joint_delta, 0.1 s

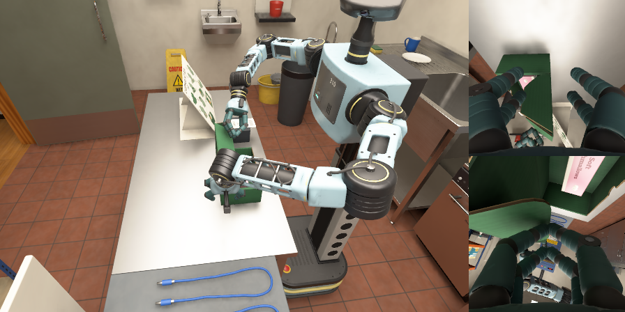R joints 72 62 -86 125 93 -35 -134, 424 -37 222, 20 76 -61, -95 0 -31, 0, tips 18 -3 130, 19 7 132, -19 6 131, -19 -5 131. L joints 97 60 -107 97 115 -66 -154, 485 216 186, -2 -42 -91, 100 -5 0, 58, tips 18 38 131, 19 -37 131, -19 -37 131, -19 37 132. Torso joints 797. Base. Camera 541 775 834, -11 -74 -66, -99 13 2

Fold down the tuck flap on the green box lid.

R531532534503604417492500t500490500i500504498m500505498r500494499 L500500500500500500500501t500500500i500500500m500500500r500500500 B500500500
